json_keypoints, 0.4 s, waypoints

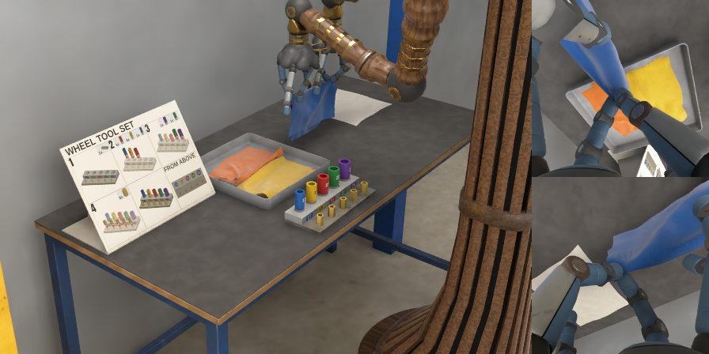R 620 -167 206, -1 0 -100, 98 21 -1, 0, tips 0 -9 175, 115 0 177, 0 8 173, -116 0 177. L 610 28 206, -1 0 -100, -94 -35 1, 0, tips 0 2 180, 116 0 177, 0 -13 182, -116 0 177. Base. Camera -778 1902 1166, 56 -69 -47, -78 -63 0
{"right": {"points": [620.6, -166.7, 325.8, 610.2, -169.2, 205.9, 629.7, -165.0, 205.8], "thumb": [0.0, -9.5, 174.8], "index": [115.5, 0.0, 176.5], "middle": [-0.3, 8.4, 173.0], "ring": [-115.9, 0.1, 177.0]}, "left": {"points": [611.2, 27.5, 326.2, 601.1, 24.1, 206.3, 619.8, 31.1, 206.2], "thumb": [0.0, 2.3, 180.3], "index": [115.6, 0.1, 177.0], "middle": [-0.2, -13.1, 181.7], "ring": [-116.2, -0.1, 177.0]}, "base": [0.0, 0.0, 0.000]}

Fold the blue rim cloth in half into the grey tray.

{"right": {"points": [653.2, -112.0, 326.6, 643.6, -113.6, 206.6, 663.3, -109.6, 206.6], "thumb": [0.0, 6.7, 163.7], "index": [115.6, 0.0, 176.3], "middle": [-0.3, -13.9, 156.7], "ring": [-115.8, 0.1, 177.1]}, "left": {"points": [647.4, 83.0, 326.6, 637.8, 78.8, 206.6, 656.4, 85.9, 206.5], "thumb": [0.0, -25.7, 161.8], "index": [115.7, 0.1, 176.9], "middle": [-0.4, 29.2, 150.0], "ring": [-115.8, -0.1, 177.1]}, "base": [0.1, 0.0, 0.000]}
